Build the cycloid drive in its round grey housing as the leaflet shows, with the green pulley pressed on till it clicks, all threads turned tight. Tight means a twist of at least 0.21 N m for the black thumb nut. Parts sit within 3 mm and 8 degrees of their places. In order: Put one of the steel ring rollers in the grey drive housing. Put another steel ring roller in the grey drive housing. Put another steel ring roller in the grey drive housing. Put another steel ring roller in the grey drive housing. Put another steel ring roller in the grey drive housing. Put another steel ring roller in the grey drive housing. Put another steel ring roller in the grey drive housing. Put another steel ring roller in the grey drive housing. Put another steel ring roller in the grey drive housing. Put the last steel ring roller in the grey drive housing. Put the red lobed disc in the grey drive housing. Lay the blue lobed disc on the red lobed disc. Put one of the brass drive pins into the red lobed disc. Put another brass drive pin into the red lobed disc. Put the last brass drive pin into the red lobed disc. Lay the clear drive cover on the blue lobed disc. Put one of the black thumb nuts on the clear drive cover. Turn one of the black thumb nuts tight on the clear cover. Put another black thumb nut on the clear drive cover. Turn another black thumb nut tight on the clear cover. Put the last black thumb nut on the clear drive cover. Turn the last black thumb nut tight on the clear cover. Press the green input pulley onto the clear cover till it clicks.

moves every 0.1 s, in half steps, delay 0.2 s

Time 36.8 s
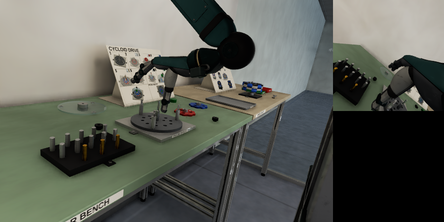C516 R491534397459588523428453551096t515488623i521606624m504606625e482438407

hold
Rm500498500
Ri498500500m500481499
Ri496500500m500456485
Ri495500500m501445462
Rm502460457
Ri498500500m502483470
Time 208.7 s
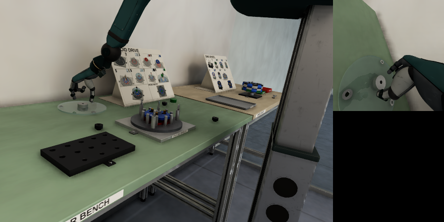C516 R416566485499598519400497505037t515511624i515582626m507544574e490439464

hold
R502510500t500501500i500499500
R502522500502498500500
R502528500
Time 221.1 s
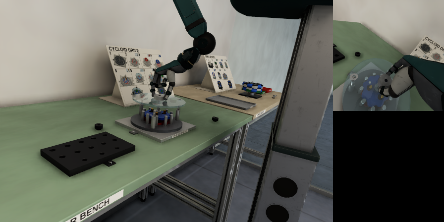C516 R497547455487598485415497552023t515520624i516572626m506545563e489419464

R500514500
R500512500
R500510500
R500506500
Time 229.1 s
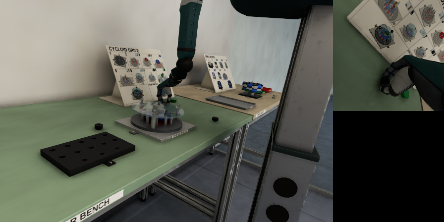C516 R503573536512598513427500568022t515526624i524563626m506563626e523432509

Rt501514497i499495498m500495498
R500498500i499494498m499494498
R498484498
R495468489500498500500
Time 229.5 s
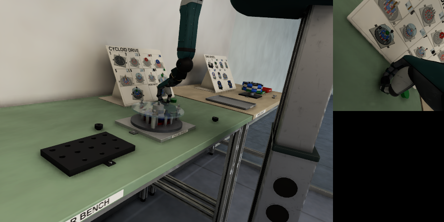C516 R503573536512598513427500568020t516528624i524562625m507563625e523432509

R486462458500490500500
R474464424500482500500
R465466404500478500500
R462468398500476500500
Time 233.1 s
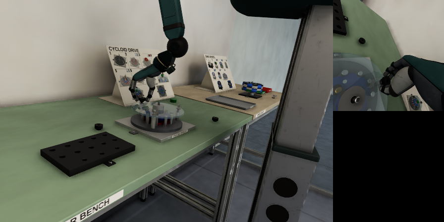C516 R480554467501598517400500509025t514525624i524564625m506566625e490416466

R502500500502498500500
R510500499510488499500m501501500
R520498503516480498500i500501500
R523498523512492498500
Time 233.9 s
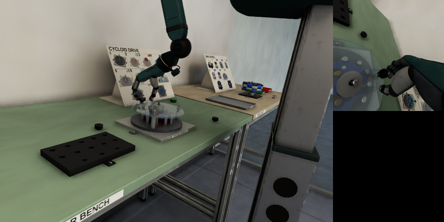C516 R483554473501597526400500504031t515525624i524572625m507570625e491416469

R496500459500490500500
R502500456500488500500i500501500
R496498457500488502500t509508500
R525500465t509512499
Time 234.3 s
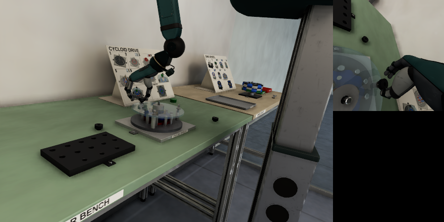C516 R477554468500597526400500497036t508518624i523569625m507570625e489416464

R557500482500500500500t506513499
R540500516500508500500t501504500
R506500547500514500500t498499500
R499500563500518500500t497497500
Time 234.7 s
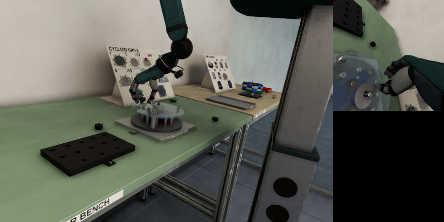C516 R482554461498596526400500491028t517526624i524569625m507570625e488417460

R505502563498520500500m498493498
R475502535498508500500i499495500m499495499
R443500500500494500500i499493500m500499500
R461498474502488500500i500498500
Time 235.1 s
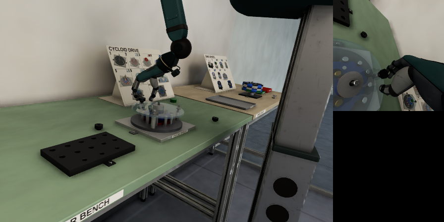C516 R483554473501597525400500504031t515525624i524573625m506569625e491417469

R497500461500488498500
R502500456500488500500t505504500
R496498457500488502500t509507500
R523500465t510511499
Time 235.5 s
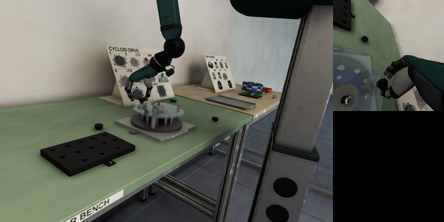C516 R477554468499597526400501496036t508517624i524569625m507569625e490416465

R555500479500500500500t506513499
R542500516500508500500t501504500
R506500547500514500500t498499500
R499502563500518500500t497497500
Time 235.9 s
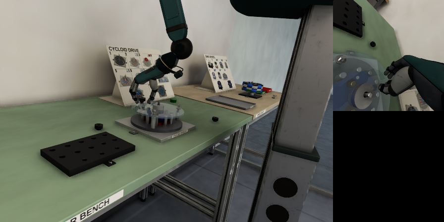C516 R483554462498597526400500492027t518527624i524569625m507569625e488418460

R506502561498518498500m498493498
R477500535498506498500
R445500501500494500500i498493499m500499500
R461500474502490500500
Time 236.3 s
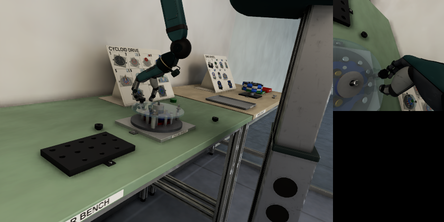C516 R482555473501597526400500504031t515525624i525573626m506569625e491417469

R495500461500490500500i500499500m500501500
R500500456500488500500i500501500
R496498455500488500500t509508500
R525498465t509512499i500501500
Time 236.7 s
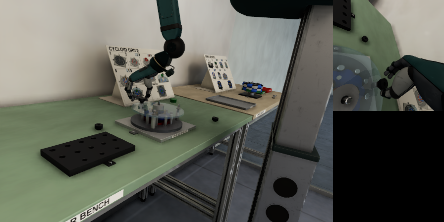C516 R477555467499597526400500496036t508517624i524568625m506569625e490416465

R555500481t506513499
R540502516500508500500t501503499
R506500547500514502500t498499500
R501502563500518500500t497497501
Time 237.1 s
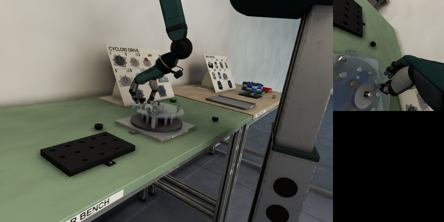C516 R482554461498597526400501492028t518526624i524569625m506569625e488418460

R506502561500518500500m499493499
R477502535500506500500t499499500i499495499
R445500501500494498500i499493499m500499500
R459498474500490500500i500498500
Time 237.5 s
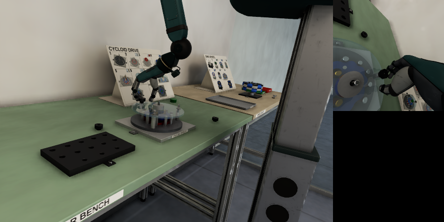C516 R483555472500597526400499503033t515525625i525575626m506570625e491417469

R495500461500490500500
R502500456500488500500t505504500
R496498457500488500500t509507500
R523498465t509511499
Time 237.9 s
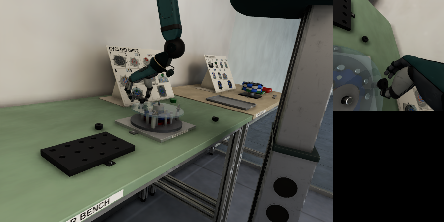C516 R477555467499597526400500496036t508518624i524569625m506569625e489416465

R555500479t505512499
R540502516500508500500t500504499
R506500547500514500500t498499500
R499502563500518500500
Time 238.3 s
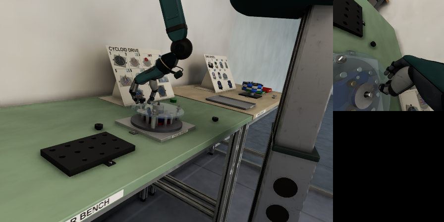C516 R482555461498597526400500492028t517526624i524569625m506569625e488418460

R505502563500518500500m499493499
R477500535500508500500
R445500501500494500500i499493499m500499500
R461500474500488500500i499498500m500501500
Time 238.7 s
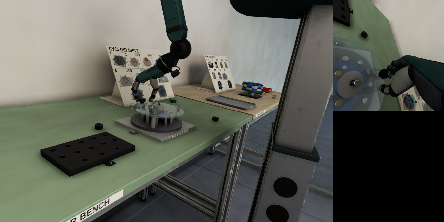C516 R482555473501597526400500504030t516525624i524572626m506569625e491418469

R495500461500490500500
R502500456500488500500i500501500
R496498455500488500500t509508500
R523498465t509511500
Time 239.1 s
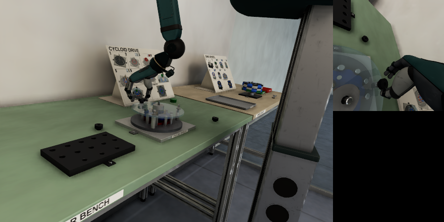C516 R477555469499597526400500497036t507518624i523568626m506569625e489417465

R555500481500500500500t506512499
R542502516500508500500t501503500
R506500547500514500500t498499500
R499500563500518500500t497497500
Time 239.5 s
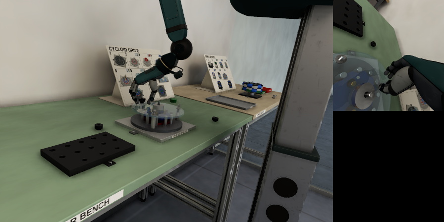C516 R482555461498597526400500492028t518526625i524569625m506569625e488418460

R511502564500520500500m499493499
R514500544500514500500m500495499
Ri499492499m500499500
R503500505
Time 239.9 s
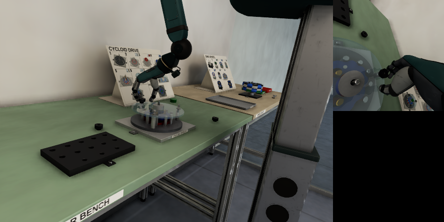C516 R484555473501597526400499505032t515525624i524574626m506569625e491418469

Ri500499500
hold
Ri500501500
hold
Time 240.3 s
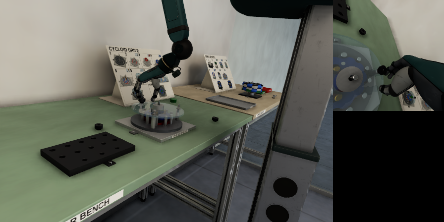C516 R484555474501597526400500506029t515524624i524568625m506569625e492418471

hold
R461500491500494500500
R432500481500488500500
R458498470500486498500
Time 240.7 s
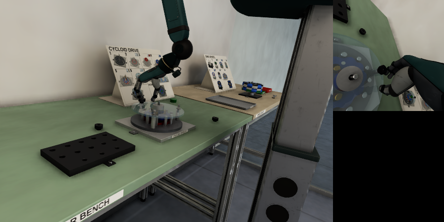C516 R484555474501597526400500505030t515524624i524569625m506569625e492418472

R496498459500488500500
R502498454500488500500
R496498455500488500500t507508500
R523500465t507511499
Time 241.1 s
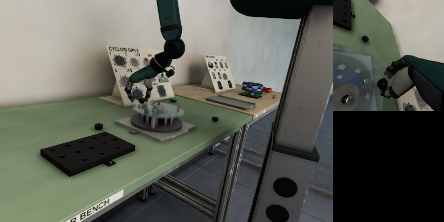C516 R477555469499597526400500497036t509518625i524569625m506569625e489417464

R557502482500500500500t505512499
R542500516500508500500t501503499
R506500547500514502500t499499500
R497500562500520500500t498497500
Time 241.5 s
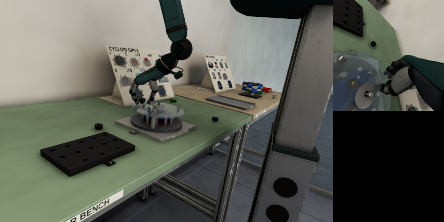C516 R484555462498597526400500492027t517527624i524569625m507569626e488418460

R505502563498520498500m499493498
R477502535500506500500m499495498
R445500501500492500500i499493499m500499499
R461498474500488500500i500498499m500501500
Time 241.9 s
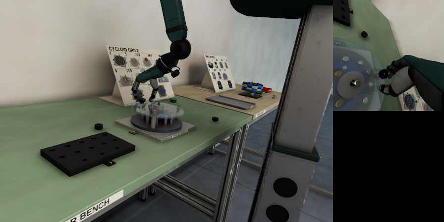C516 R483555473501597525400500504031t516525624i524573626m506569625e491418469

R495498461500490500500i500499500m500501501
R502500456500488500500t505504500i500501500
R496500457500488500500t508508500
R523500465t508511499
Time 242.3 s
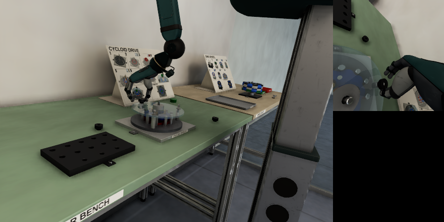C516 R477555468499597526400500497036t509518624i524569625m506569625e489417464

R555500481t505512499
R542500516500508500500t500503500
R508500547500514500500t498499500
R499500563500518500500
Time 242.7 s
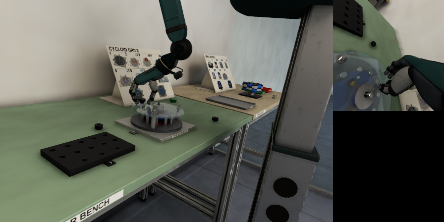C516 R483555462498596526400500492028t518527624i524569625m506570626e488418460

R505502563500520500500m499493498
R477502535500508500500t499499500i499495500m500495498
R445500501500494500500i499493499m500499499
R459498474500488500500i500498500
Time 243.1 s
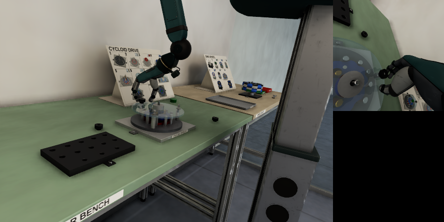C516 R483555473501597526400500504031t516525624i524572625m506569625e491418469

R495500461500488500500m500501501
R502500456500488500500
R498498455500488500500t510507500
R525498463t512511500
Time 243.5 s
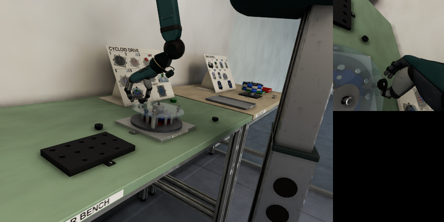C516 R477555468499597526400500496036t507518624i524569625m506569625e489417465

R555500479500500500500t508512499
R540500518500508500500t501504500
R504500545502512500500t498498500i500501500m500501500
R481500536512496502500
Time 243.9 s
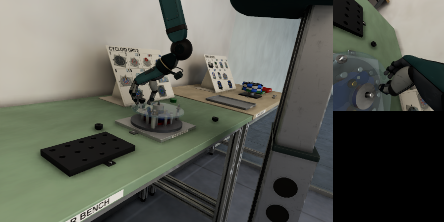C516 R484555461498597526400500492027t518527624i524569625m506569625e488418460

R481502518522476501500t498497500m498495499
R492502503528468504500m499496499
R501502496529468506500i500501500m500499499
R503502496520480505500
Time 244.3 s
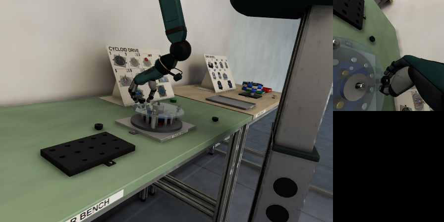C516 R481555467495594534401500486031t516524624i524569625m507571626e489419463

Rm500501500
Ri500501500
hold
hold
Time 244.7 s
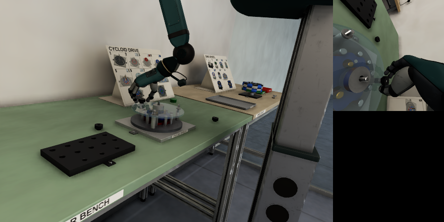C516 R480555467486588545404500472031t515523624i524570625m506570625e488423462

Rt500505500i500497500m500496500
hold
Rt500505500i500496500m500496500
Rt499500500i500496500m500496500
Rt500499500i500496500m500496500
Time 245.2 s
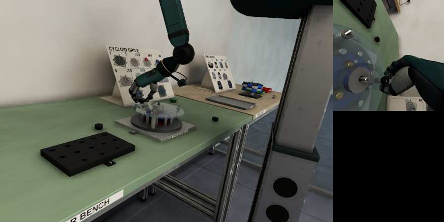C516 R480555467486588545404500472025t515527625i524568625m506567625e488423462

Ri500496500m500501500
Ri500496500m500501500
Ri500498500
Rt501512497i500496499m500494498
Rt502524493i499490497m499488496
Rt503531488i498486495m499485494
hold
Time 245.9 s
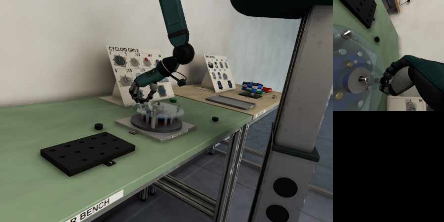C516 R480555467486588545404499472022t515527624i524564625m506565625e488423462

R500502502498502498500t503527490
R497500504494506497500t502522493i499490497m500488496
R497500506486514498500t503525491i498489496m500487495
R497500506478524497500t503529489i498487496m500485494
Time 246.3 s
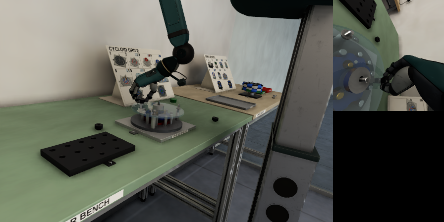C516 R480555467488589544404500473019t515529624i523562625m506564625e488422462

R497500508474530496500t504530488i498487495m499485493
R497498510472534496500
R497498508472536498500t506530488
R499498508474536500500t507530488
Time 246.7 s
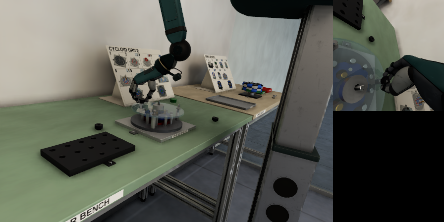C516 R480555467497595531400499491018t513529624i525561625m506564625e489419464

R499498510473538502500
R499498510475538505500t511530488
R501498510477538507500
R503498508477538507500
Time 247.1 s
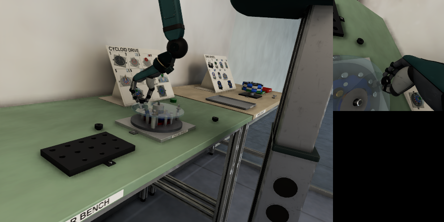C516 R480555467502599513401500515017t509530624i525560624m506563624e490416466

R503500506477538509500t514530488
R503500506478538511500
R505500507478538513500t517530488i496488495
R505500507478538515500
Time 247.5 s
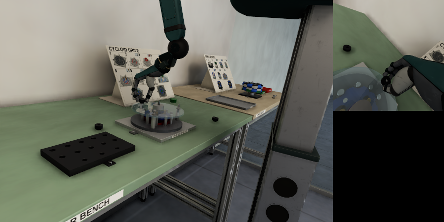C516 R480555468496600493410500544016t508530623i525560624m506563624e491417469

R505502507480536515500
R505502505479534517500t519530488i497486495
R505502505482530516500
R504504503488522513500
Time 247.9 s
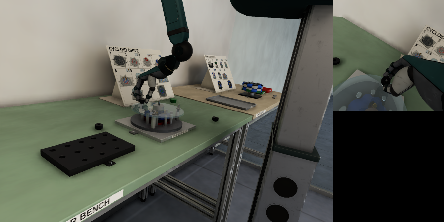C516 R480555468482596480425500566017t507530623i524562625m506564624e491420471

R504502503493512507500
hold
hold
Rt506523492i498489496m500488496
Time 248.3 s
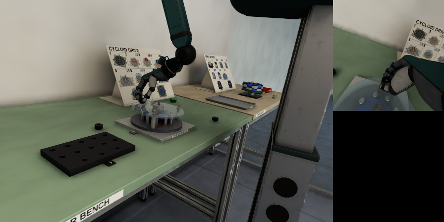C516 R480555468472593476434500575018t517530624i524562625m505564624e492423472

Rt502508498i499496499m500496499
Rt500499500i500501500m500501500
Rt500497500i500503500m500503500
Rt501495500i500505500m500504500
Rt500492500i499509500m500509501
Rt499494500i499509500m501507501
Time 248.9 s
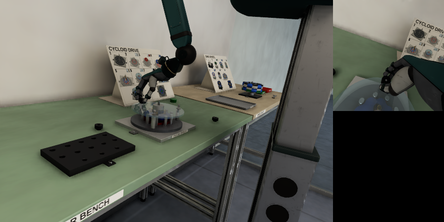C516 R480555468472593476434500575024t517527624i524565625m505566625e492423472

Ri500504500m501503500
Rt499500500
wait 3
R500498500
hold
hold
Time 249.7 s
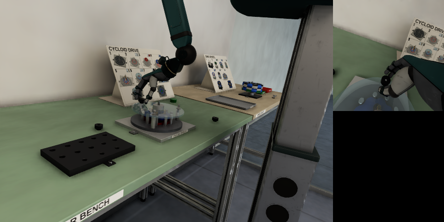C516 R480555468472593476434500575036t516521624i524572625m506573625e492423472

hold
R500484500t499498500i500502500m500502500
R498468498502498500500
R488468486506488497500i500502500
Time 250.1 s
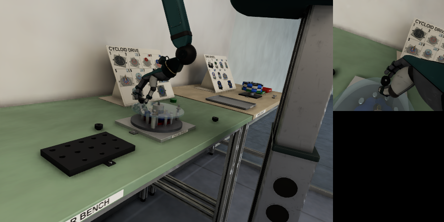C516 R481555468472593475434500575036t516521624i524572625m506573625e492423472

R476476472511476493500t500499500
R469488463513470492500
R465496461515468494500
R465500461515466494500
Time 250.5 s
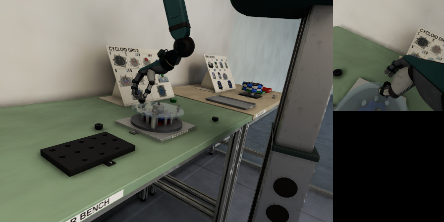C516 R477548465477595478426498567040t515519624i524575625m506575625e491416469

R467502459515466494500
R467506459515468494500
R467508459515468494500
R466508457515468494500
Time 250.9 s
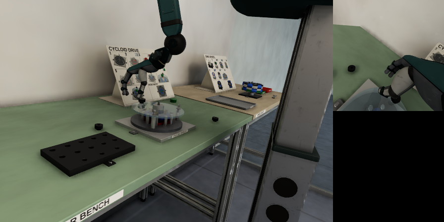C516 R471549458486598484413495548040t515519624i524575625m506575625e488413460

R466510457515468496500
R468514457517466496500
R468516457517466496500
R468520457515468496500
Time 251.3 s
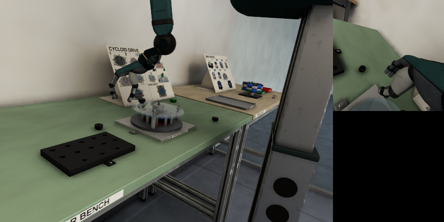C516 R463551448493600494403495522040t515519624i524575625m506575625e487413451

R468524455515468496500
R466528455516468498500
R468532455516468498500
R468532457516468498500
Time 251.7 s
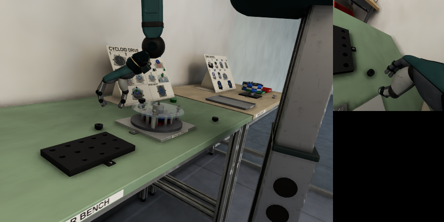C516 R457556439496600505400497497040t515519624i524575625m506575625e486416443

R471532460514470498500
R480530471510480499500
R490528484504490501500
R497518494
